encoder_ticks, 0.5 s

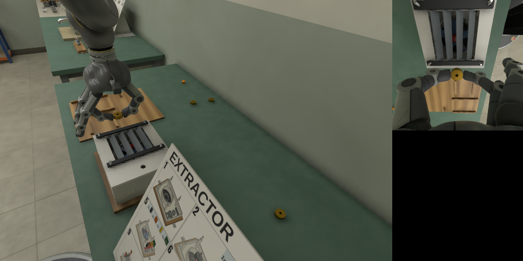R joints 12 23 35 124 -34 44 -145, 470 142 133, 1 0 -100, -99 13 -1, 22, tips 0 -26 158, 30 106 170, 0 20 160, -30 106 171. Torso joints 823. Base. Camera 344 -406 511, 48 62 -63, 81 -58 5
2184,2311,2451,3462,1662,2551,397,22,0,-26,158,30,106,170,0,20,160,-30,106,171,823,0,0,2048

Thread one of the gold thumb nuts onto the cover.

2218,2277,2503,3579,1654,2472,281,7,0,-23,157,30,106,170,0,16,159,-30,106,171,823,0,0,2048
